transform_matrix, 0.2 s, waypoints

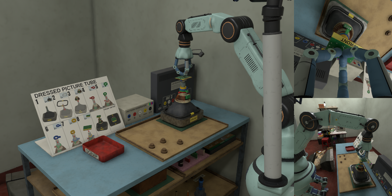R 564 -139 276, -1 0 -100, 3 100 0, 2, tips 0 -11 140, 6 3 138, -7 4 138. Base. Camera -415 1086 722, 67 -65 -35, -70 -72 0
matrix: -0.999 0.032 -0.009 0.564 0.032 0.999 0.003 -0.139 0.010 0.002 -1.000 0.276; gripper: 0.002; thumb: 0.000 -0.011 0.140; index: 0.006 0.003 0.138; middle: -0.007 0.004 0.138
base: 0.000 0.000 0.000

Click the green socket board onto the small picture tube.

matrix: -0.999 0.032 -0.009 0.564 0.032 0.999 0.003 -0.139 0.009 0.002 -1.000 0.269; gripper: 0.040; thumb: 0.000 -0.028 0.147; index: 0.025 0.014 0.147; middle: -0.024 0.014 0.147
